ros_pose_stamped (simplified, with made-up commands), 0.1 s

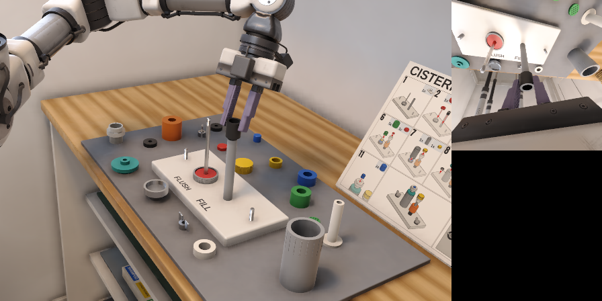R 660 -72 192, -38 -17 -91, 42 -91 -1, 27. Base. Camera 161 -782 595, 50 73 -47, 84 -53 7
pose: {position: {x: 0.6604, y: -0.0719, z: 0.1917}, orientation: {x: 0.954, y: 0.211, z: -0.210, w: 0.043}}
gripper: {position: 0.0267}
base: {forward: 0.0000, left: 0.0000, turn_left: 0.000}

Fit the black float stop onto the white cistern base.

pose: {position: {x: 0.6598, y: -0.0726, z: 0.1857}, orientation: {x: 0.954, y: 0.211, z: -0.210, w: 0.044}}
gripper: {position: 0.0219}
base: {forward: -0.0001, left: 0.0000, turn_left: 0.000}
